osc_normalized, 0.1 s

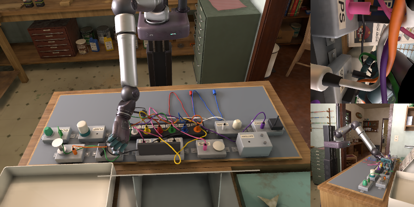R 779 -196 965, 35 -68 -64, 91 42 6, 3, tips 18 34 106, 19 58 108, 7 46 62, -11 43 55, -23 42 50. Base. Camera 1318 32 1708, -73 -5 -68, 0 100 -6

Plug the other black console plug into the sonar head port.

[-0.003, 0.010, -0.004, 0.000, 0.000, 0.000, 1.00, 0.000, 0.000, 0.000, 0.000, 0.000, 0.000, 0.000, 0.000, 0.000, 0.000, 0.000, 0.000, 0.000, 0.000, 0.000, 0.000, 0.000, 0.000]
